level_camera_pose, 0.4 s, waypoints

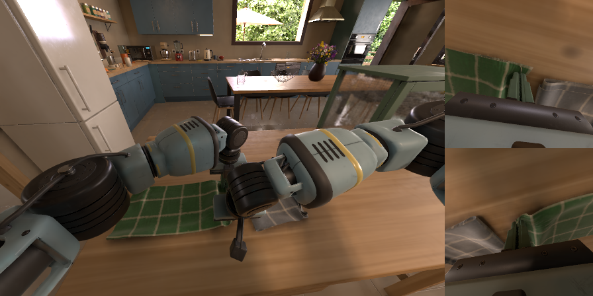R 24 397 232, -12 94 31, -99 -8 -12, 3. L 9 401 355, -7 100 3, 99 6 12, 2. Base. Head -8 35. Camera 1215, 0 57 82, 100 0 0
R506599308488594531401492488003 L502600339493600503599506512002 B500500500 E500500

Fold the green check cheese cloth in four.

R506601307489595530401492488004 L501601339494600503599506512000 E500501
